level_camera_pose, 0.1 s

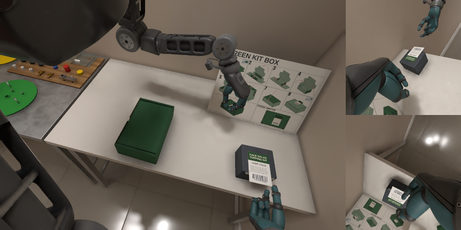R 317 509 123, 39 1 92, 0 100 -1, 14, tips 15 26 124, 15 68 125, 6 43 74, -10 40 66. L 251 489 429, -4 100 -5, -75 0 66, 6, tips 15 -36 124, 21 -57 125, 4 -57 125, -13 -58 122. Base. Camera 1455, 5 79 61, 100 -7 0
R579627281539501592500600499014t500500500i500500500m500500500r500500500 L563622357496600495425500566006t500500500i500500500m500500500r500500500 B500500500

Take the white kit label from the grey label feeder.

R580632281539501592500600499014i501500500m500500499
